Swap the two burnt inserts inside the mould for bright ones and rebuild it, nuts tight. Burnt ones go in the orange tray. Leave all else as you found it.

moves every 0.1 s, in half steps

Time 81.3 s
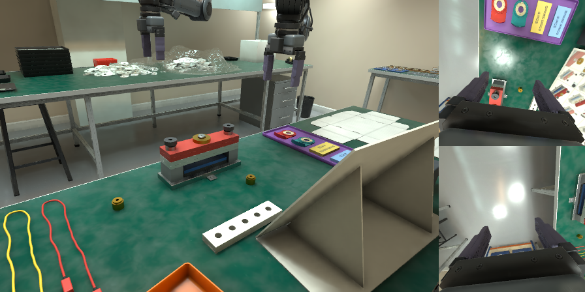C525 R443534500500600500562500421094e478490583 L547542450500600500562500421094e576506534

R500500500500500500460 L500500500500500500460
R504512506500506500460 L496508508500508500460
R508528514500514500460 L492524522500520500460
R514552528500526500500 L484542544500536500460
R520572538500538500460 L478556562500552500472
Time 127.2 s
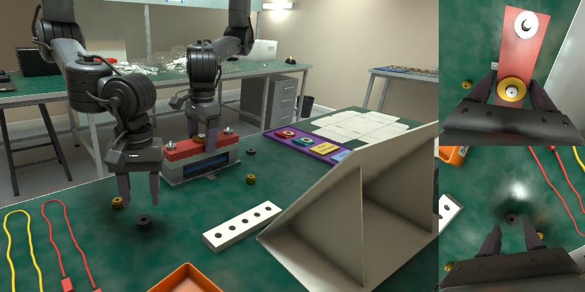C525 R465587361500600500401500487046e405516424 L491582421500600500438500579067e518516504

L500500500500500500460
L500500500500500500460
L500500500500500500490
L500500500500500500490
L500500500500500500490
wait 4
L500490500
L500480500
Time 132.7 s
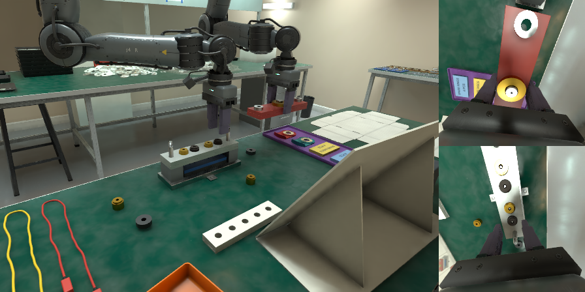C525 R503575429500600500438500579042e413517419 L551567462500600500438499579058e495507528

R502550502
R500532500
R500516500
hold
hold
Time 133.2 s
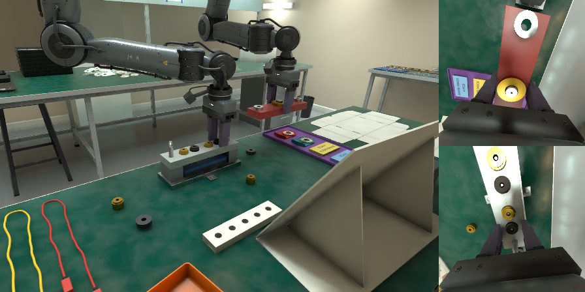C525 R503583430500600500438500579042e413517419 L551567462500600500438499579058e495507528

R502498498500500500460
R500500498500500500460
R502500500500500500460
hold
R502500500500500500469
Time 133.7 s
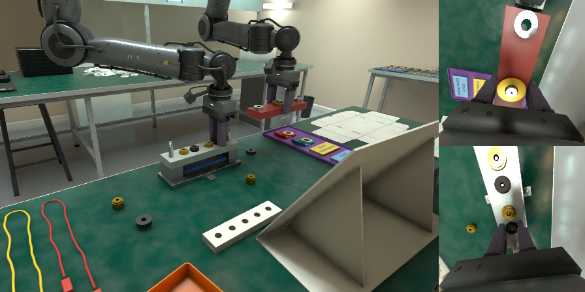C525 R503583430500600500438500579025e413517419 L551567462500600500438499579058e495507528

hold
R500500500
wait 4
R502482500
R502462500
R502446500500508500500
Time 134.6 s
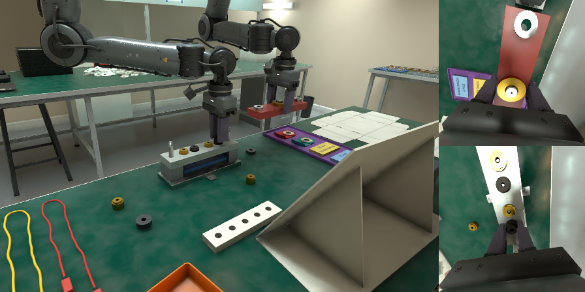C525 R503579430500600500438500579025e413517419 L551567462500600500438499579058e495507528

R500436498500518500500
R498440486500522500500
R496454468500524500500
R494474438500528502500
R490492414500530502500
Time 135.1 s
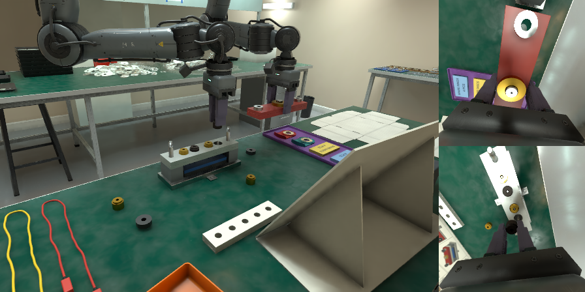C525 R502565422500600500457500590025e411517419 L551567462500600500438499579058e495507528

R488500400500532500500
R486502394498534500500
R488508392498534500500
R488516394498536500500
R486522396498536500500
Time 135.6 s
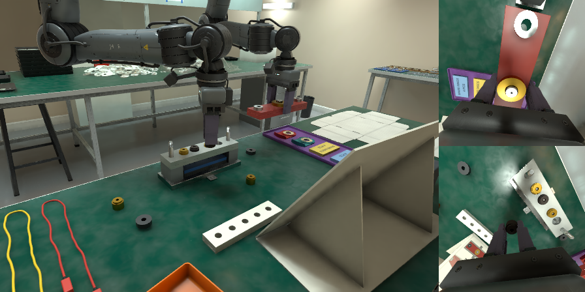C525 R497567393500600501488499599025e411517420 L551567462500600500438500579058e495507528

R486524396498534500500
R488524394500534500500
R488524394500534500500
R488524396498534500500
R488524396498534500500
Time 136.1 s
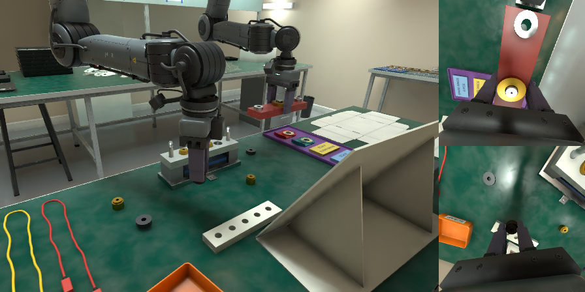C525 R493574365500600501521499598025e419517417 L551567462500600500438500579058e495507528

R488524394498536500500
R488524394498536500500
R488524396498534500500
R486524396500534500500
R486522396500534500500
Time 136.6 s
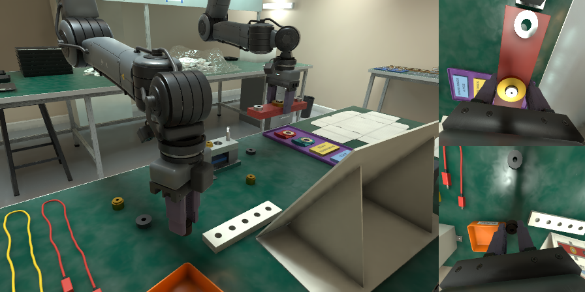C525 R488582336500600501552499585025e431515404 L551567462500600500438499579058e495507528

R488520400498532500500
R492516420498526500500
R494512446498518500500
R498506472498510500500
hold
